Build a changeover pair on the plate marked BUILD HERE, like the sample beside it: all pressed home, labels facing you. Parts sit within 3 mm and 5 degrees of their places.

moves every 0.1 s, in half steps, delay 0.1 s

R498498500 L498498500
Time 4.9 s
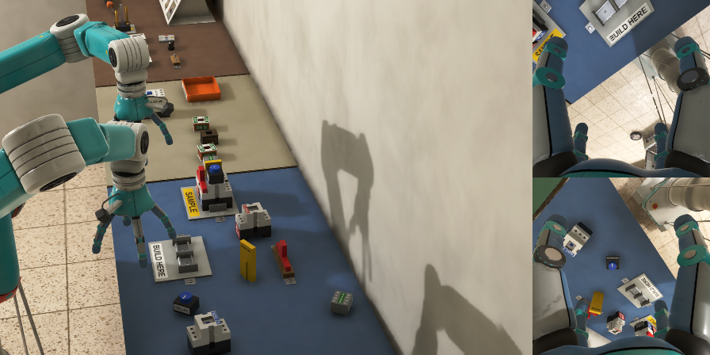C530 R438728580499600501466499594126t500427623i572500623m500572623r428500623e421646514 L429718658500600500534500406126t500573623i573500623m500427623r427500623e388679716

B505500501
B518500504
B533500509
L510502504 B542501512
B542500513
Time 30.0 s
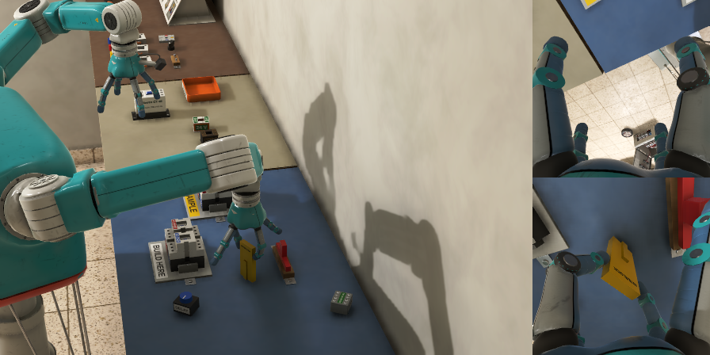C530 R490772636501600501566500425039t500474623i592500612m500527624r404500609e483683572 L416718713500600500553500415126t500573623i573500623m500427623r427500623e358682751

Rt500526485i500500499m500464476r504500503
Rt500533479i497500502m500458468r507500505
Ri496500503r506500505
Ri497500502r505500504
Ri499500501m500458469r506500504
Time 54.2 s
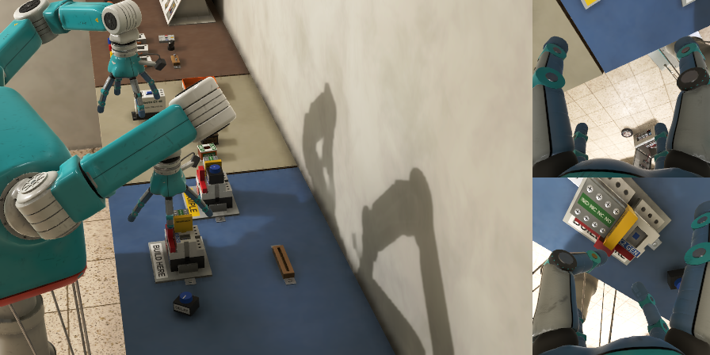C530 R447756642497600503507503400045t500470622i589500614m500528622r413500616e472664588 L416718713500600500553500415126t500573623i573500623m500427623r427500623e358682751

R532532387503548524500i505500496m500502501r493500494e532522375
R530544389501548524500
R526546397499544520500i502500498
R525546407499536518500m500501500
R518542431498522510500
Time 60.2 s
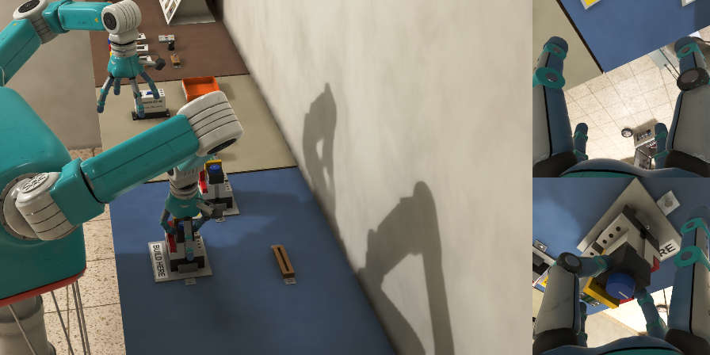C530 R454766646494596526402499479031t500479621i583500619m500523621r425500622e476667581 L416718713500600500553500415126t500573623i573500623m500427623r427500623e358682751

R498526496e501514516
hold
hold
hold
R500514496
R500506496
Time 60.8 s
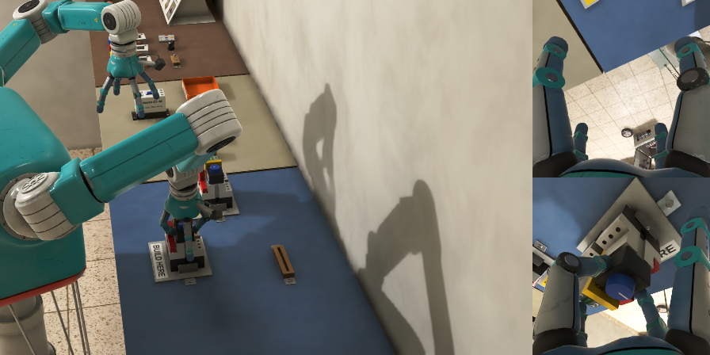C530 R454767646494596526402500479031t500479621i583500619m500523620r425500622e476667582 L416718713500600500553500415126t500573623i573500623m500427623r427500623e358682751

R500498498
R498490498
R498490498
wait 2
R500494498t500516492i501500499m500475488
R500496498t500501500i501500500m500499500
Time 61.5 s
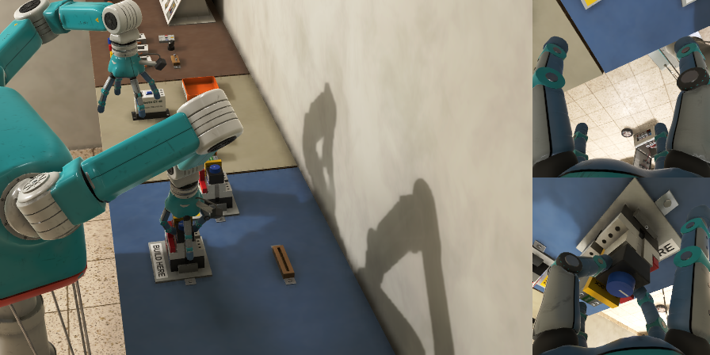C530 R454766646493597525402499479031t500479621i583500619m500523621r425500622e476667581 L417718713500600500553500415126t500573623i573500623m500427623r427500623e358682751

Rt500498500m500501500
R498494498t500497500i501500499m500502500
R498480498t500497499m500502499
R500460494t500497500m500503500r499500499
R505440480494500498500i501500499
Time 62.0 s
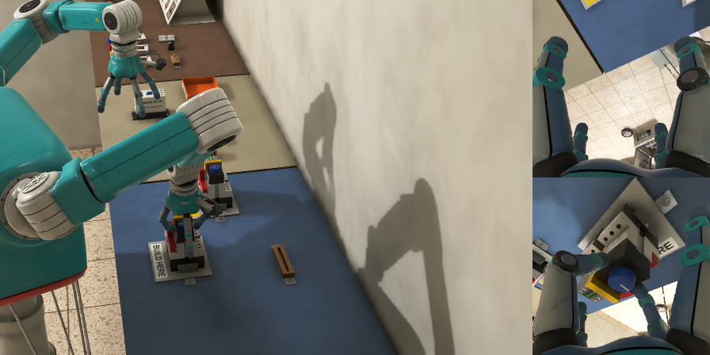C530 R454763646494597525402499479038t500475621i582500619m500526622r425500622e476666580 L417718713500600500553500415126t500573623i573500623m500427623r427500623e358682751

R511428462486500497500t500497501i506500496m500503501r491500496
R518424445478500495500t500496501i509500494m500503501r486500493
R522426433474500493500t500496501i510500493r488500493
R522434431474502493500i508500493m500502500r490500493
R520444437478502495500i506500495
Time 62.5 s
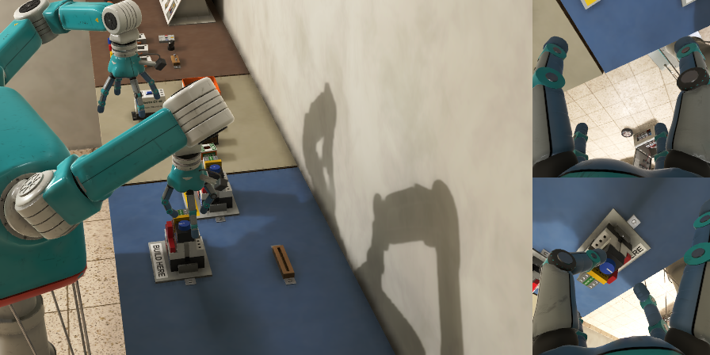C530 R459745632498600508402500479047t500470623i591500613m500530623r412500615e472655568 L416718713500600500553500415126t500573623i573500623m500427623r427500623e358682751

R516458449r495500496
R513472464496500500500t500499500m500501500
R505486482r496500497
hold
Rr497500497
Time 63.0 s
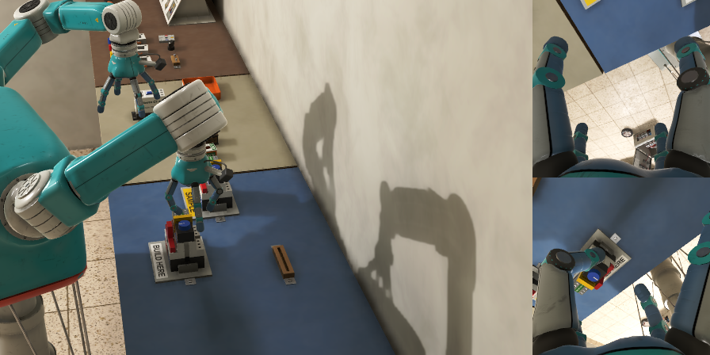C530 R462737622500600501402500480049t500468623i596500609m500531623r408500612e470652557 L416718713500600500553500415126t500573623i573500623m500427623r427500623e358682751

Rr497500497
Rr497500497
Rr498500498
Rr498500498
hold
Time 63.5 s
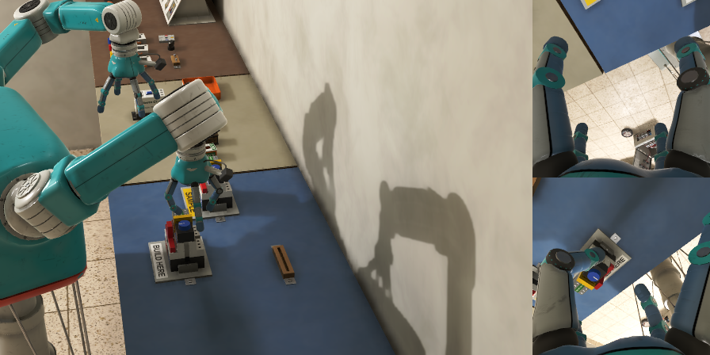C530 R462737623500600500402500480050t500468623i596500609m500531623r409500613e470652557 L416718713500600500553500415126t500573623i573500623m500427623r427500623e358682751

hold
hold
hold
hold
hold
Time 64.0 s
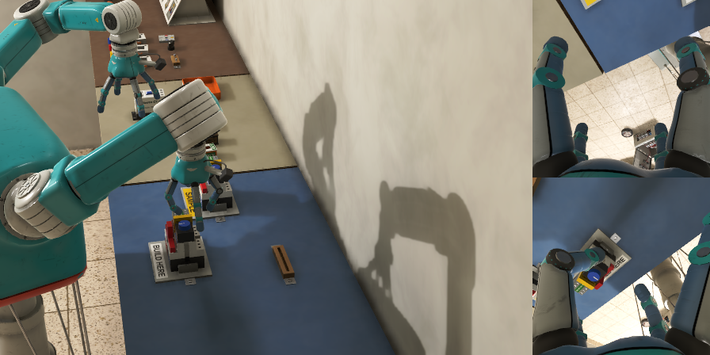C530 R462737623500600500402500480050t500468623i596500609m500531623r410500614e470652557 L416718713500600500553500415126t500573623i573500623m500427623r427500623e358682751

done
